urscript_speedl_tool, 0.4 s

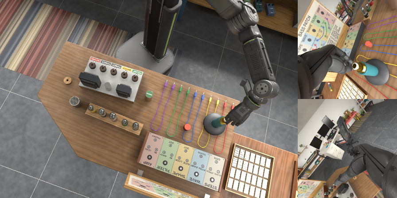R -476 530 590, 52 25 -82, -83 35 -43, 81, tips 13 -10 103, 18 89 104, 3 90 105, -11 90 102, -24 88 86. L 407 827 146, 8 98 -18, 79 5 62, 5, tips 13 -29 105, 20 -45 106, 6 -48 106, -8 -34 55, -18 -33 50. Base. Camera 1821, 6 96 27, 100 -7 0

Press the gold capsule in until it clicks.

speedl(in_tool([0.000, 0.000, 0.000, 0.00, 0.00, 0.00]), a=5) # right
rq_move(0) # right
set_thumb([0.000, 0.000, 0.000]) # right
set_index([0.000, 0.000, 0.000]) # right
set_middle([0.000, 0.000, 0.000]) # right
set_ring([0.000, 0.000, 0.000]) # right
set_little([0.000, 0.000, 0.000]) # right
speedl(in_tool([0.001, 0.000, 0.016, -0.09, 0.36, 0.00]), a=5) # left
rq_move(255) # left
set_thumb([0.000, -0.010, 0.000]) # left
set_index([0.000, 0.000, 0.000]) # left
set_middle([0.000, 0.005, -0.001]) # left
set_ring([0.000, 0.000, 0.000]) # left
set_little([0.000, 0.000, 0.000]) # left
set_base([0.000, 0.000, 0.000])
